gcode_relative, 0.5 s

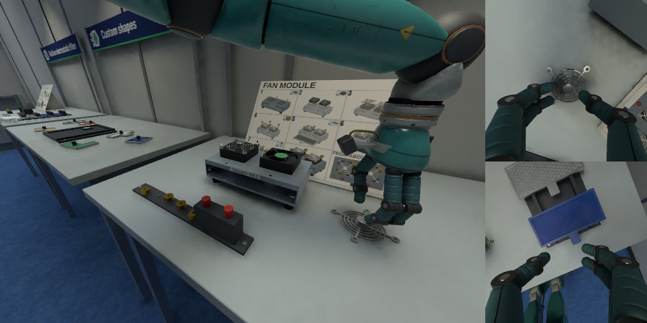R 367 -337 194, 25 -9 -96, -36 -93 -1, 47, tips 0 -33 145, 12 31 146, -12 31 146. L 504 -24 52, 1 0 -100, 89 45 1, 37, tips 0 28 145, 12 -26 147, -12 -26 146. Base. Head 32 25. Camera 186 48 249, 77 48 -42, 53 -85 0

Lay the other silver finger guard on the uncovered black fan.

T1 G91 G1 X0.0 Y0.0 Z0.0 A0.0 B0.0 C0.0 S48.0
T2 G91 G1 X1.7 Y-1.6 Z-6.3 A0.0 B0.0 C0.0 S36.8
